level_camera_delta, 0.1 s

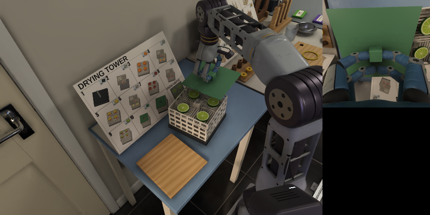R 121 581 693, 0 100 1, -61 0 -79, 21, tips 18 -19 131, 18 18 131, -18 9 127, -18 -9 128. Camera 1538, -7 73 68, 100 9 0

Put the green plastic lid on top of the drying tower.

R470498453499497500485t500507496i500490495m500500500r500500500
